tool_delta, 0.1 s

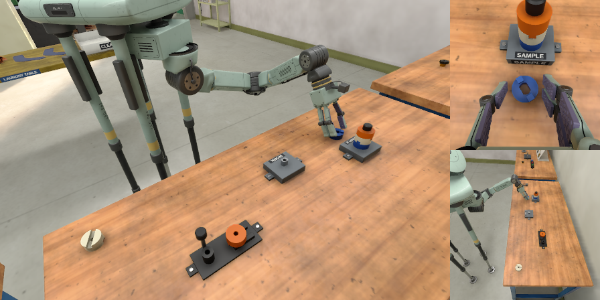R 346 487 677, 32 84 -44, -81 0 -58, 60. Camera 519, -5 63 77, 100 7 0

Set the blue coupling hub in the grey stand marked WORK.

R499500502500500500460
